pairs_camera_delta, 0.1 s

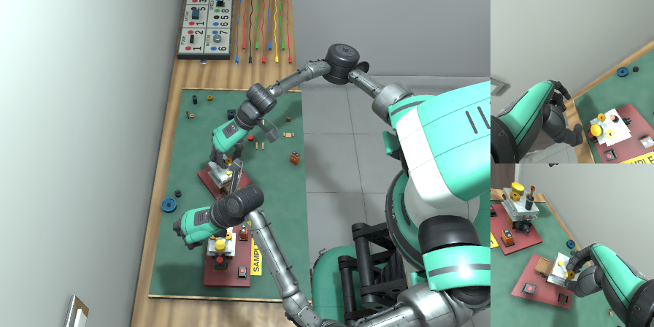R -45 -7 1232, 1 56 83, -91 36 -23, 16, tips 13 31 124, 24 62 125, 5 62 125, -10 43 56, -22 42 51. L -104 170 1029, 1 57 82, 100 1 -1, 38, tips 15 -10 114, 15 -83 115, 6 -43 74, -10 -41 66, -22 -39 60. Base. Camera 1157, 0 -57 -82

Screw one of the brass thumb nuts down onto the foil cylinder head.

R: position x=-1 y=-1 z=+1 rotation rx=-0.6 ry=-16.2 rz=-23.5 grip=-1 thumb thumb_x=+0 thumb_y=+0 thumb_z=+0 index index_x=+0 index_y=+0 index_z=+0 middle middle_x=+0 middle_y=+0 middle_z=+0 ring ring_x=+0 ring_y=+0 ring_z=+0 little little_x=+0 little_y=+0 little_z=+0 | L: position x=+0 y=+0 z=+0 grip=+1 thumb thumb_x=+0 thumb_y=+0 thumb_z=+0 index index_x=+0 index_y=+0 index_z=+0 middle middle_x=+0 middle_y=+0 middle_z=-1 ring ring_x=+0 ring_y=+0 ring_z=+0 little little_x=+0 little_y=+0 little_z=+0 | base forward=+0 left=+0 turn_left=+0.0
